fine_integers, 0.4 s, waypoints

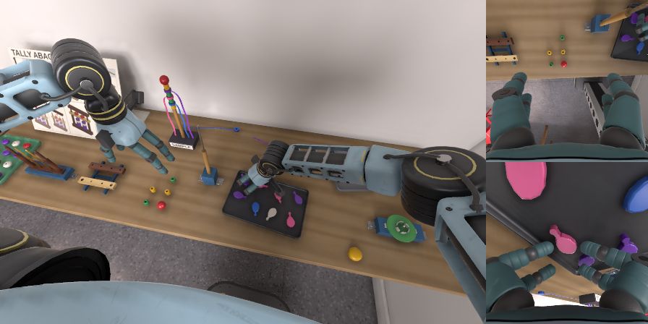R 489 68 5, 19 24 -95, -78 62 0, 31, tips 19 -24 109, 19 24 109, -19 24 109, -19 -24 109. L 348 324 243, 0 0 -100, 0 -100 0, 112, tips 19 66 131, 19 -66 131, -19 -66 131, -19 66 131. Base. Camera 123 20 643, 55 14 -82, 24 -97 0
48915,6809,509,-12434,25664,1944,3139,1857,-2374,10920,1857,2385,10906,-1857,2385,10906,-1857,-2385,10904,34753,32356,24338,31401,0,-31,11170,1856,6612,13103,1857,-6614,13101,-1857,-6614,13101,-1857,6615,13100,0,0,0

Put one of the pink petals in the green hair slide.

48849,6779,154,-12435,25652,1934,3315,1857,-2474,10890,1857,2468,10951,-1857,2362,10906,-1857,-2362,10905,34743,32380,24333,31395,0,-40,11170,1856,6612,13103,1857,-6614,13101,-1857,-6614,13101,-1857,6615,13100,-6,-2,2
